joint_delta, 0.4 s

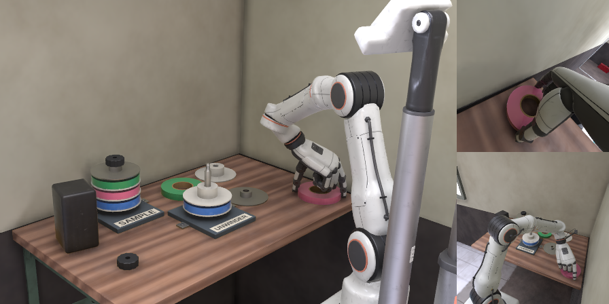R joints 23 18 101 -66 94 117, 468 -345 20, 12 -21 -97, -87 -50 0, 88, tips 21 -9 176, 22 139 178, 9 61 98, -14 57 87, -30 57 79. Torso joints 320. Base. Camera -502 1082 757, 65 -68 -34, -71 -70 2

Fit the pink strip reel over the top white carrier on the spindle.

R495478505493505473485t501521503i501480503m500500495r500501495l500501497
